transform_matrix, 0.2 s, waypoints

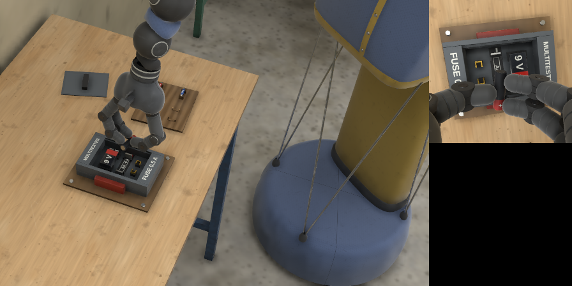R 850 57 82, 21 6 -98, 49 -87 5, 7, tips 0 -16 159, 15 13 160, -15 13 160. Base. Camera 1354 1004 1243, -42 -54 -73, -85 52 10
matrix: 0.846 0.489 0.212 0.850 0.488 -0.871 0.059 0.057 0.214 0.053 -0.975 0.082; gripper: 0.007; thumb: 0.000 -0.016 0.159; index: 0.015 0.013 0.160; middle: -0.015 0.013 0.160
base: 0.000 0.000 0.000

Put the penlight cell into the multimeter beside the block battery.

matrix: 0.789 0.607 0.090 0.863 0.611 -0.792 -0.012 0.065 0.064 0.064 -0.996 0.066; gripper: 0.000; thumb: 0.000 -0.011 0.156; index: 0.015 0.010 0.159; middle: -0.015 0.010 0.158
